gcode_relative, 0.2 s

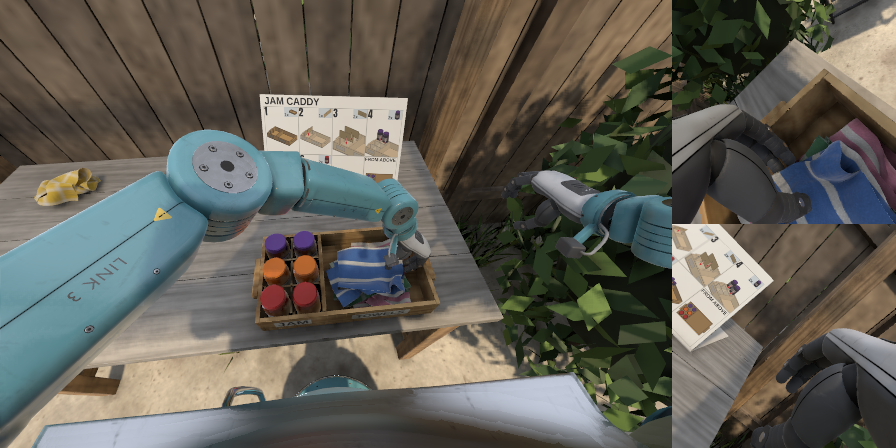R 418 -392 1023, 34 0 -94, 94 1 34, 51, tips 15 14 125, 21 80 125, 4 79 125. L 390 -180 861, -1 25 -97, -3 97 25, 32, tips 15 -23 124, 21 -71 126, 4 -70 125. Base. Camera 129 -6 1394, 60 -5 -80, -8 -100 0

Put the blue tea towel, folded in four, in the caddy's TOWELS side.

T2 G91 G1 X0.0 Y0.0 Z0.0 A0.0 B0.0 C0.0 S30.3
